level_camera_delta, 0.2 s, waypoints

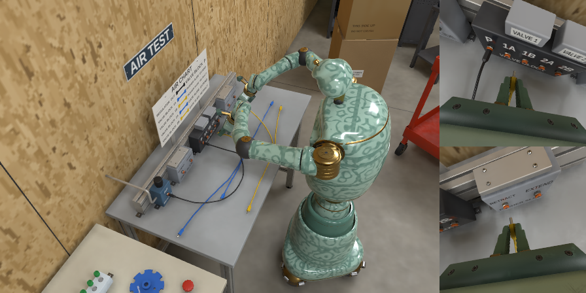R 37 1274 1548, -42 87 27, 53 0 85, 13. L -64 1276 1326, -52 84 16, 30 1 95, 13. Base. Camera 1358, -4 72 69, 100 6 0

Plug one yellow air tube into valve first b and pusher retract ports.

R494516502499489501487 L497515514501512500487 B500500500
